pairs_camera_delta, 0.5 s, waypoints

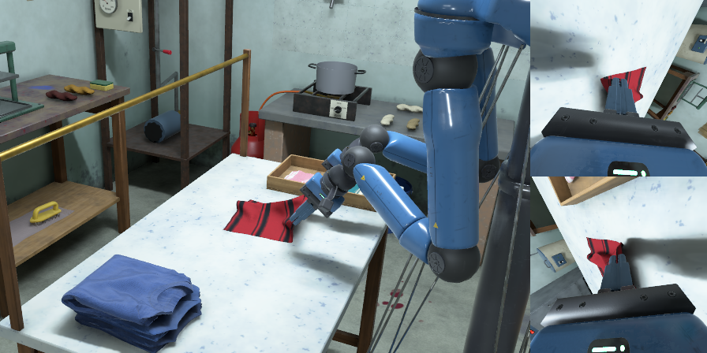R 149 37 1647, -60 60 52, 69 72 -3, 2. L 79 103 1464, -61 61 51, -70 -72 3, 2. Base. Camera 759, 5 -92 -39

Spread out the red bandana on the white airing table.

R: position x=+42 y=+47 z=+0 rotation rx=-2.8 ry=+2.5 rz=-6.3 grip=+3 | L: position x=+46 y=+53 z=+1 rotation rx=-3.1 ry=+3.0 rz=-6.5 grip=-2 | base forward=+0 left=+0 turn_left=+0.0
